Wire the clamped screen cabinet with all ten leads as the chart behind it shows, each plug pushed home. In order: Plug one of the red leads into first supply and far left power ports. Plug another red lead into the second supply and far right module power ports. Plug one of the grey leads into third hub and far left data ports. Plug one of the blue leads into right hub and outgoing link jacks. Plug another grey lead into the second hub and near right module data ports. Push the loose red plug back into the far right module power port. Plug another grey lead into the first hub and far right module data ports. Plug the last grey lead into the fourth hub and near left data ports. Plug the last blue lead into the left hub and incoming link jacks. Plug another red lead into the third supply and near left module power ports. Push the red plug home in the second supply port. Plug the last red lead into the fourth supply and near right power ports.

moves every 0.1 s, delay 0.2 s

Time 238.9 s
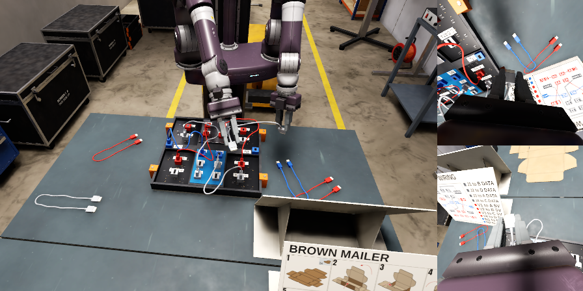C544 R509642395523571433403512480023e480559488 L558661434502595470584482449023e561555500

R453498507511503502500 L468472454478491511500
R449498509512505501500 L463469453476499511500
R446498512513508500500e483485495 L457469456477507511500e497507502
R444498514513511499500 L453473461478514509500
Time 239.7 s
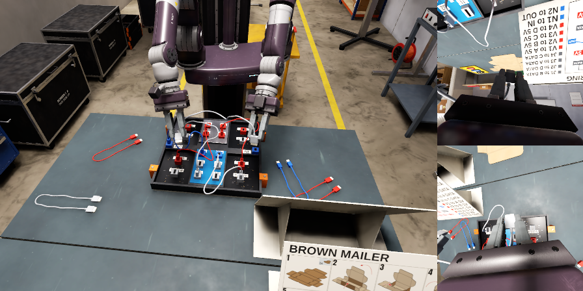C544 R465640403515590459403521511023e466547483 L525645400469564429585484449023e554558490

R472522525519526488500 L479512497498521502500
R478526525520526487500 L483514500499520501500
R481528523520526487500 L484515501500520500500
R483530520519526487500 L485516503501520499500
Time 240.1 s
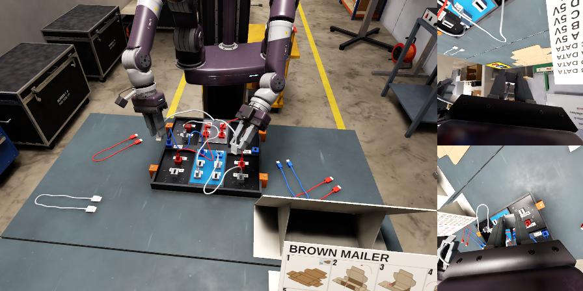C544 R452649413520596480419528552023e457550477 L513651398446559440566485426023e553564479

R487532516518527487500 L486519506502521497500
R492533511516527487500 L486523509503522496500
R498535504514527486500 L486529511505523495500
R505537498513527484500 L487534512507523493500
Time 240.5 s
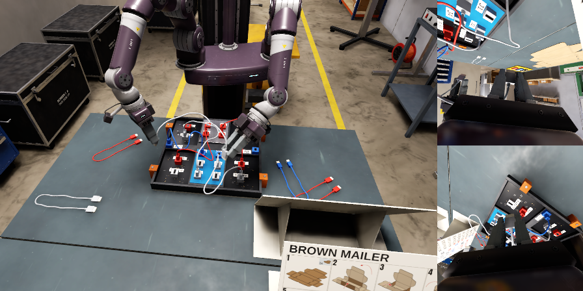C544 R446662419534594495452521585023e448560469 L506659400433563461539486409023e554572471

R516541494512527482500 L489541514508523490500
R525543493512525482500 L492544516508522488500
R527538495510520484500 L497540515506518488500
R524528498507514488500 L500531512505513490500
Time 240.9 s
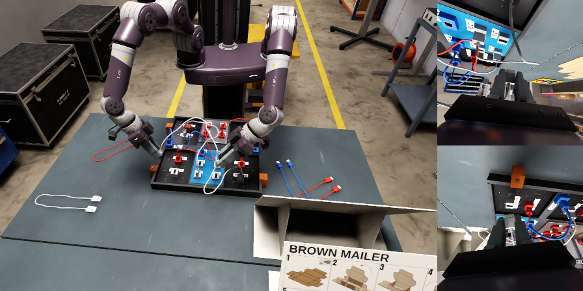C544 R452680417555584497493508599023e440578459 L501676406435575493505495400023e550587462

R517516500504508493500 L501518509503507494500
R509506501502504497500 L502508505501503497500
R504501502
hold
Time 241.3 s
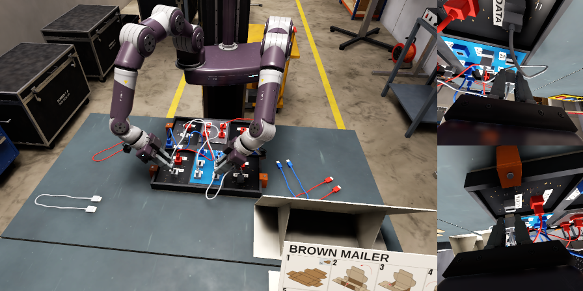C544 R459688416564577495508500600023e439587456 L501686409442582505492500400023e547595460

hold
hold
hold
R501499501
hold
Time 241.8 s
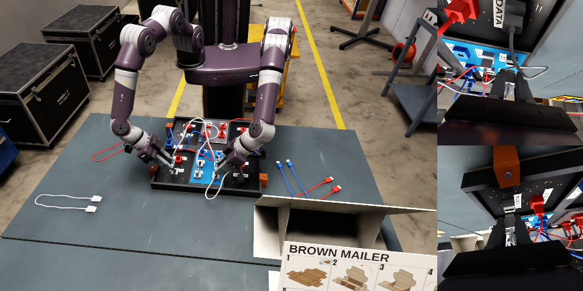C544 R459689417564577495508500600023e439587456 L501686409443582505492500400023e547595460

R503499501 L502499502
hold
hold
hold
hold
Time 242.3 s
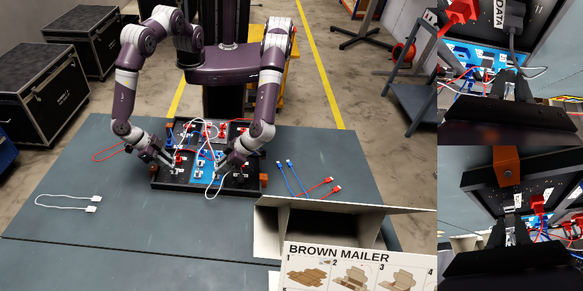C544 R459689417564577495508500600023e440587456 L502686409443582505492500400023e547595460

R501500501500501499500 L500501501
R501501502 L500503501500501499500
R502502502 L500505501501502499500
R502502501 L500505501
R502503501501501500500 L501505501500501500500
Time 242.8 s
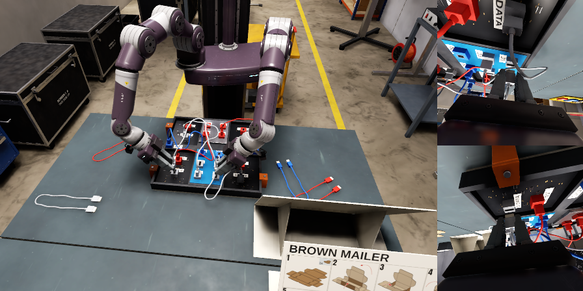C544 R459689417564576494509500600023e439588455 L501687409444582506491501400023e547597459

R501503502 L501505501
R501504502500500500500 L501504501
R501503501 L501503501500500500500
R500503500 L501504501
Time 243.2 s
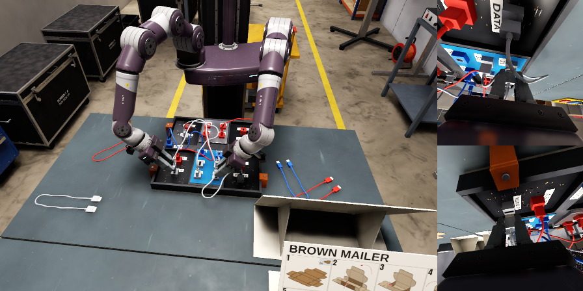C544 R460691417565576495510499600023e439589455 L501690409444582507489501401023e547599459

R500503500 L501506501
R501503500 L501506500
L501506500
hold
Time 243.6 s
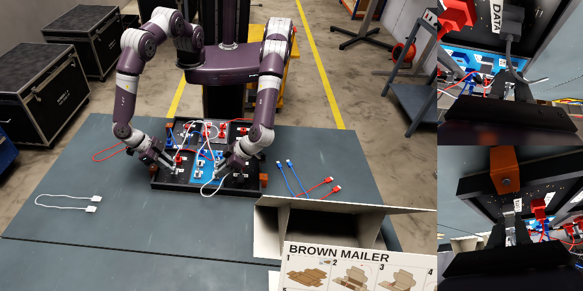C544 R460692417565576494509499600023e439591455 L501690410443582508489502401023e547601459

hold
hold
R501502501
R502504501
R502507500
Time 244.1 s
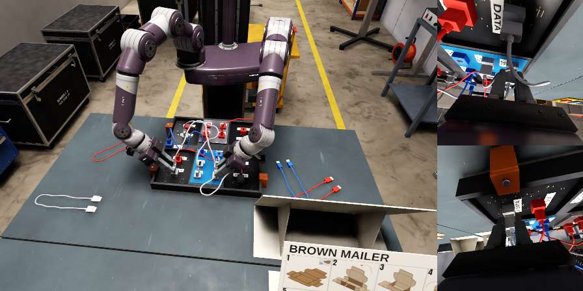C544 R460692417565576494509499600023e439591455 L501690410443582508489502401023e547601459

R502509501
R502508501
hold
hold
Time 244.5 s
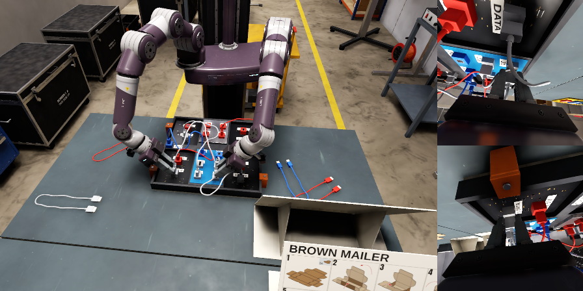C544 R460694417565576494510499600023e439593454 L501690410443582508489502401023e547601459

hold
L501504499
L501502499
L501500499
L501498499
L501496500
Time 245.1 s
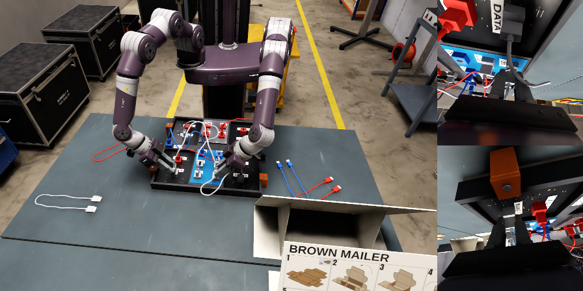C544 R460694417565576495509499600023e439593454 L501690410443582508489502401023e547600459

L503497502
L505498504
L505499505
L505499505
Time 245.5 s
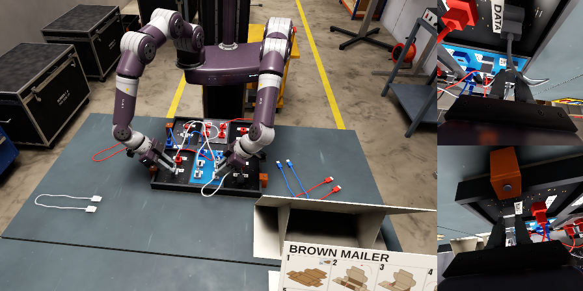C544 R460694417565576495509499600023e439592454 L502689410444582507489501401023e547598459

L506499505501500500500
L505499503
L503502502
L501504501
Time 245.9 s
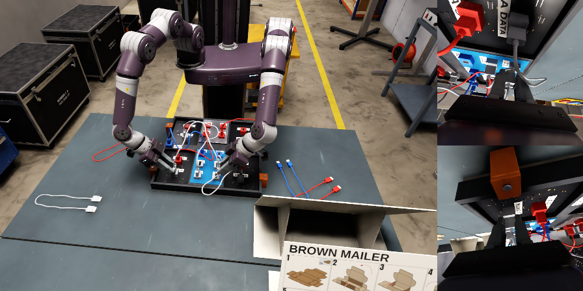C544 R460694417565576495509499600023e439592454 L504689411444582508489502401023e548596459

L498502500
L496501499
L495501498
L495500497
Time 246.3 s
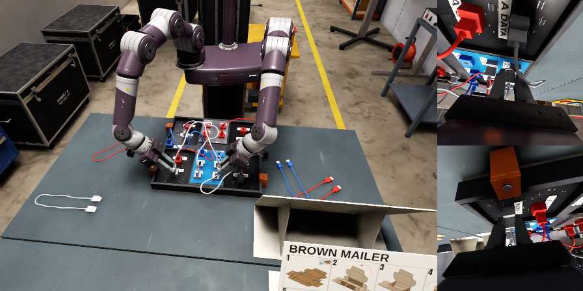C544 R460694417565576495509499600023e439592454 L503689411444582508489502401023e548598459

L495500497
L495500498
L495500498
L495500498
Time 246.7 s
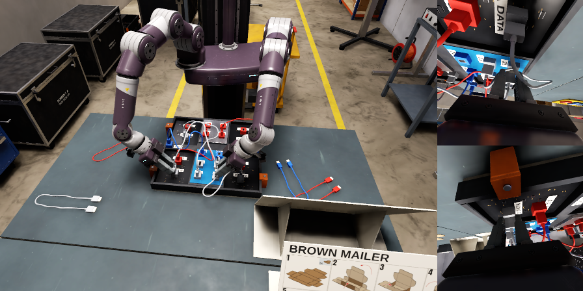C544 R460694417565576495509499600023e439592454 L501690410444582508489502401023e547599459

hold
L502499499
L505499499
L505499500
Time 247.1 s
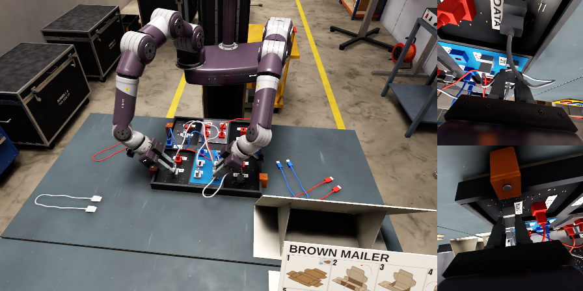C544 R460694417565576495509499600023e439592454 L500690410444582508489502401023e546600459

hold
L501501501
L501502500
L501504500
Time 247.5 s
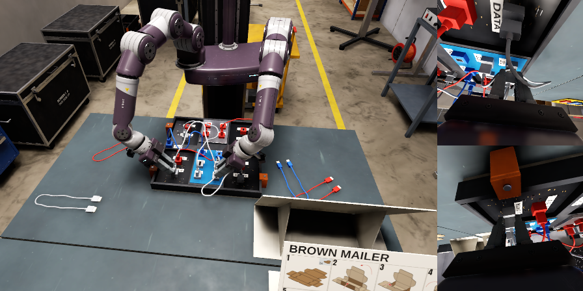C544 R460694417565576495509499600023e439592454 L501690409444582508489502401023e547600459

L501505500
L501506500
hold
hold
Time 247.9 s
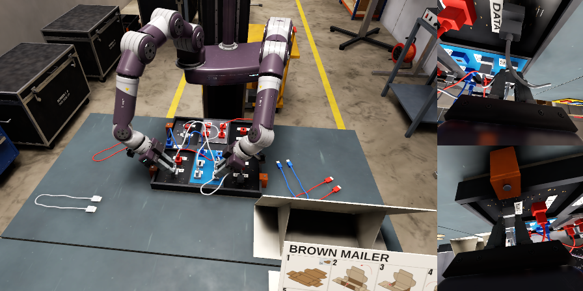C544 R460694417565576494510499600023e439593454 L501690409443582508489502401023e547601459

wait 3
L501502500
L501500500
L501498500
L502496500
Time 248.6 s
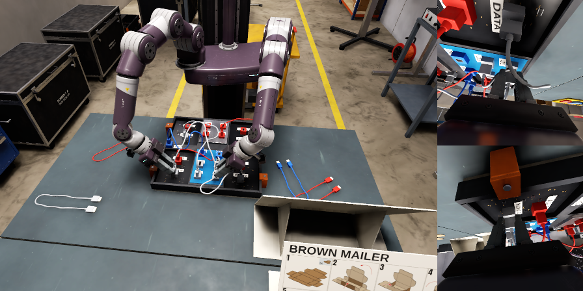C544 R460694417565576495509499600023e439593454 L501690409443582508489502401023e547601459

L503496499
L504498497
L504499496
L504499496
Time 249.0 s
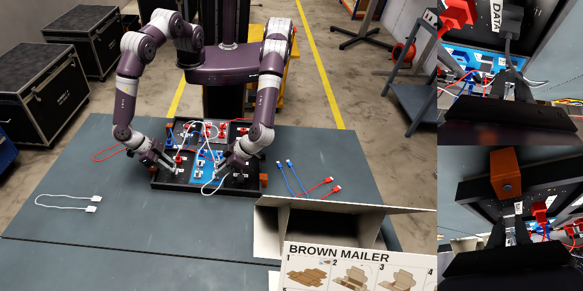C544 R460694417565576495509499600023e439592454 L502689409444582508489502401023e547600459

L505499496
L505499497
L504500498
L502502499
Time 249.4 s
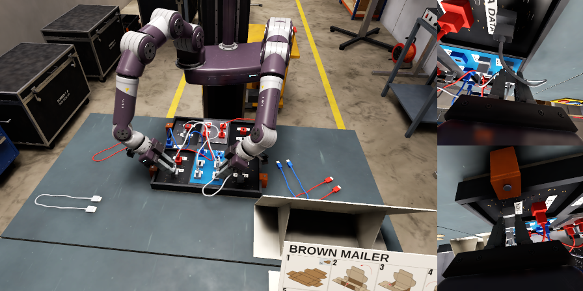C544 R460694417565576495509499600023e439592454 L504689407444582508489502401023e548601458

L500503500
L498502502
L496500504
L496499504
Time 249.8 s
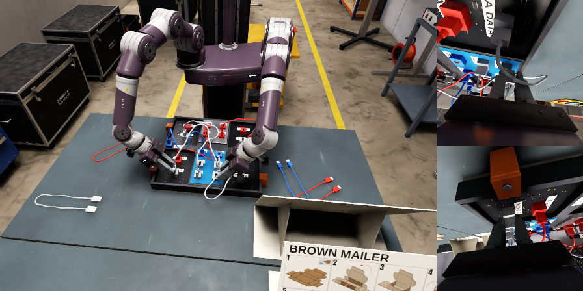C544 R460694417565576495509499600023e439592454 L504690407444582508489502401023e548603458

L496499504
L496500504
L496500504
L496499504
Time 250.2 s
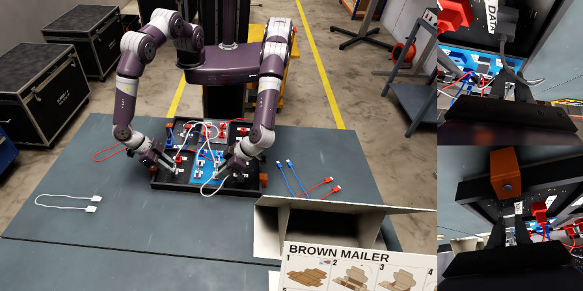C544 R460694417565576495509499600023e439592454 L501690408444582508489502401023e547601459

L496499504
L498499504
L502500502
L505500500
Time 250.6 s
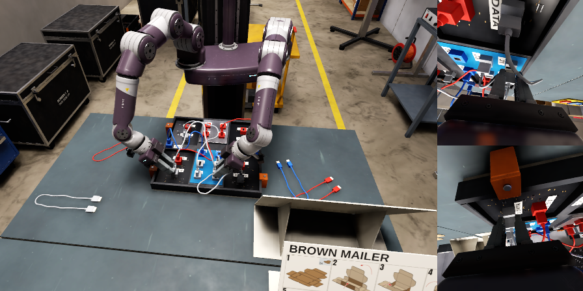C544 R460694417565576495509499600023e439592454 L500690409444582508489502401023e546600459

L505499500
hold
L501500501
L501502501
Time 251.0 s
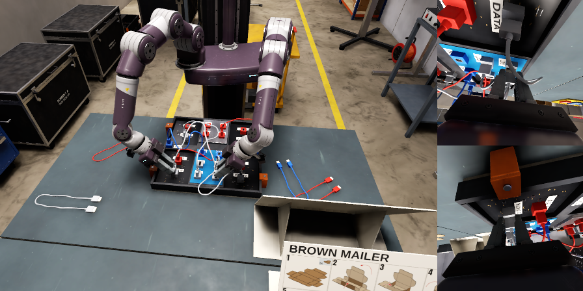C544 R460694417565576495509499600023e439592454 L501690409444582508489502401023e547600459

L501503500
L501503500
L500503501
L500503501
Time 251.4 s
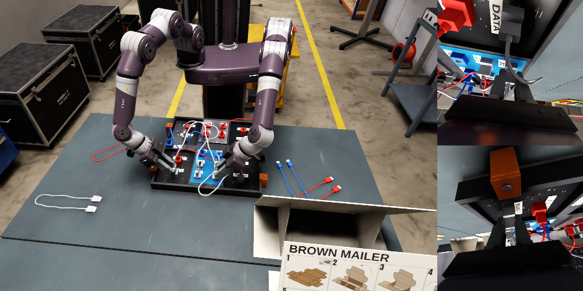C544 R460694417565576495509499600023e439592454 L501691409444582508489502401023e547601459

hold
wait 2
L500504501
L500506501
L500508501500500500500
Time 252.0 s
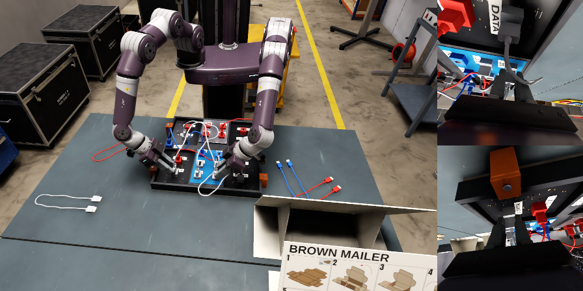C544 R460694417565576495509499600023e439592454 L501691409443582508489502401023e547602459

L500510501
L500510501
hold
hold
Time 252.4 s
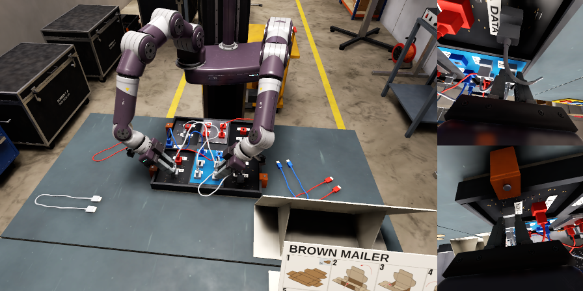C544 R460694417565576494510499600023e439593454 L501692409443582508489502401023e547603458

hold
L500502501500500499510
L501499501500500500508
L501497501
L501494501
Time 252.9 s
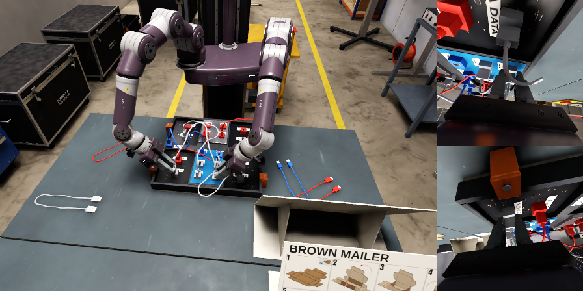C544 R460694417565576495509499600023e439593454 L501693409443582508489502401033e547603458

hold
hold
hold
L501499501500500500490
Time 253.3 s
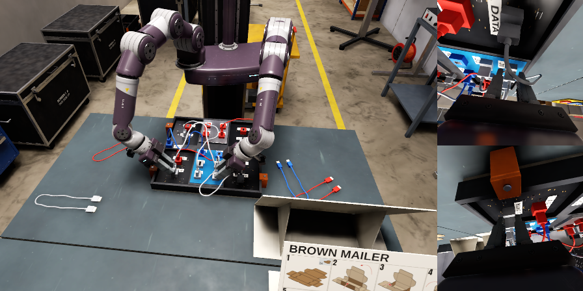C544 R460694417565576495509499600023e439592454 L501691409443582508489502401031e547602459

L501499501500500500490
L501499501500500500490
L501499501500500500490
L501499501500500500490
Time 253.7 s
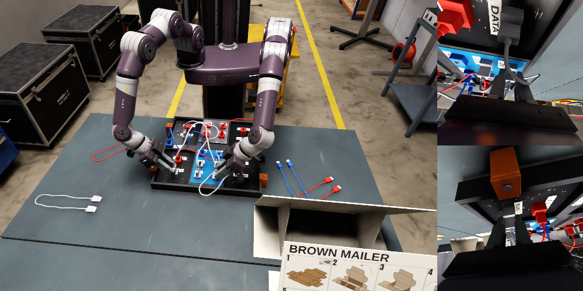C544 R460694417565576495509499600023e439592454 L501691409443582508489502401023e547602459

L501499501500500500490
L501500501
L501502501
L501503501
L500505501
L500506501
hold
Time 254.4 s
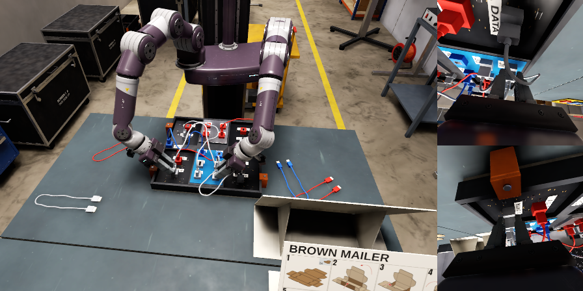C544 R460694417565576495509499600023e439592454 L501691409443581508489502401023e547602459

hold
R501501501500500500500 L500502501
R501499501500500500513 L500499501500500500513
R501498502 L500498501
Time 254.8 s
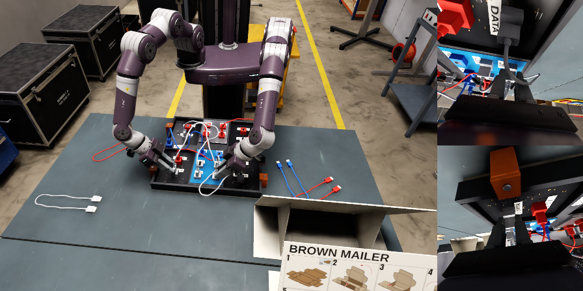C544 R460694417565576494509499600023e439593454 L501691409442581508489502401023e547602459

R501497502
hold
R500497502 L502497502
R496493502 L505492501
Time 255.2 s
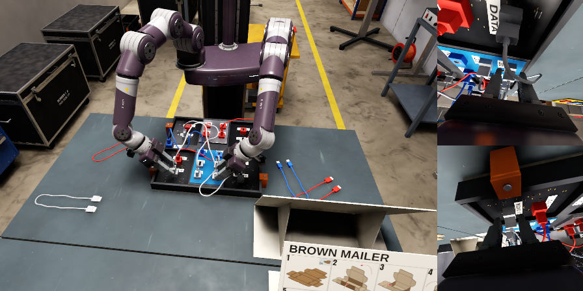C544 R460694417565576494510499600036e439592455 L501691409442581508489502401036e547602459

R492487502 L508486501
R489481502 L512480500
R488477502499499500500 L513476500499500500500
R489472503496494500500 L511471498497500504500
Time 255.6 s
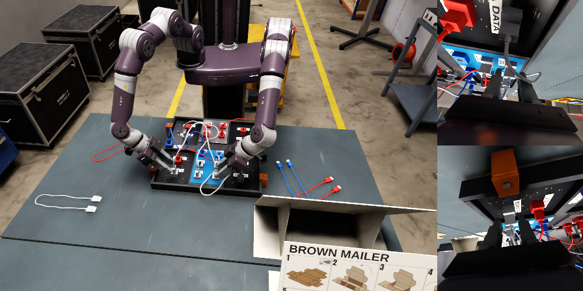C544 R457690417565576494510499600036e437588456 L503687409442581508489502401036e549597459

R489467504492488500500 L509465496495500508500
R479463502488485503500 L510459494492499511500
R465462498485485506500 L511454493489498513500
R455467493483486509500 L510451490487497513500
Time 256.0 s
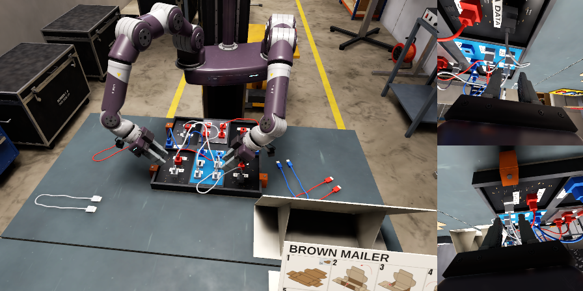C544 R451678418565576495498508600036e436579460 L507674407436577503490495401036e554586461

R454475489483487511500 L508451486485497511500
R466485483484486511500 L504449479481495510500
R483494477484483510500 L501450472478493508500
R494499469482479511500 L500466467477489505500
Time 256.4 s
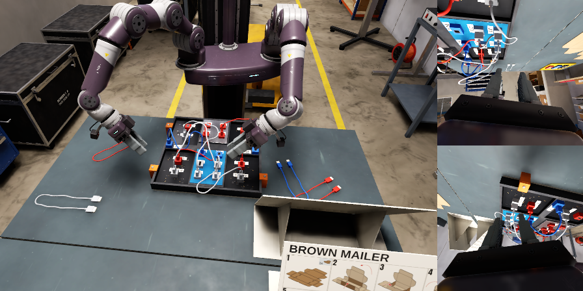C544 R433665414557582488476530592036e432575465 L511653401424563484497473404036e560573467

R499501463481477511500 L499485464479486502500
R504502460480476511500 L500498464481483498500
R509503461480476510500 L501502466483482494500
R513504468483479508500 L503504474488484492500
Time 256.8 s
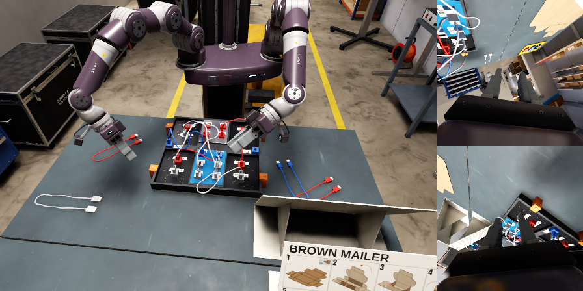C544 R430665400549586483444545570036e434580459 L510641386426549453515444418036e558572469

R515504477487484505500 L503504483492487493500
R511502487492491503500 L502502492496492496500
hold
hold
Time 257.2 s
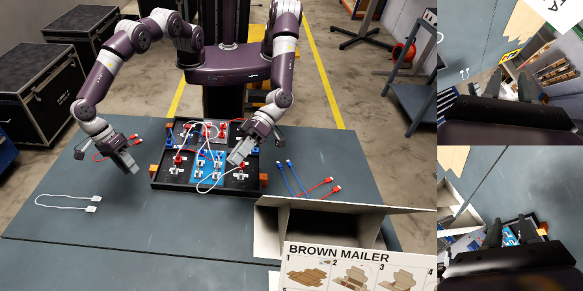C544 R435667388546586478424551540036e437585455 L511643375443546432524430433036e554574470

hold
hold
hold
L501500502
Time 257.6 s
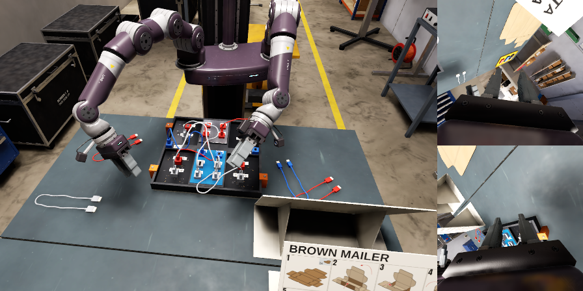C544 R435668387546586477423551539036e437585455 L511643375444546431524430433036e553574470

L501500502
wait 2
B501497497
B505490488
B510480476
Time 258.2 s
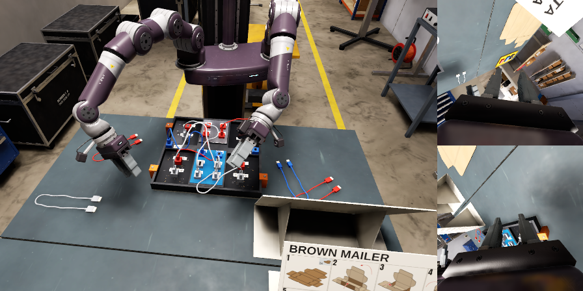C544 R435668387546586477424551539036e436585455 L511644375444546431524430433036e553574470

B515469463
R496502499 B519459452
B522451443
B525444437
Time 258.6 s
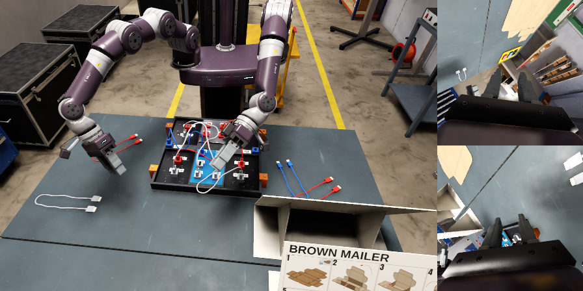C544 R414667388543586473427551545036e417585456 L489643370438546436519430431036e534574458

B526441433
B526440430
B526440430
B524444435
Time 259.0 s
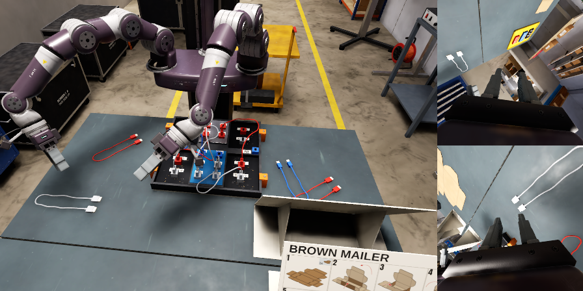C544 R363668396538586465437551558036e378585463 L433644364427546449505430429036e494574442

B522449441
B520456449
B516465459
B511476471
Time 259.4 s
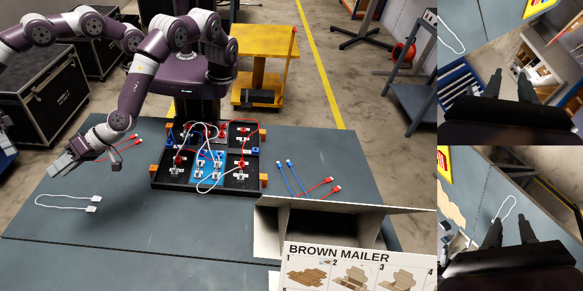C544 R316668414531586459449552569036e346584476 L379644369419546464491430429036e456574435

B506487484
hold
hold
hold
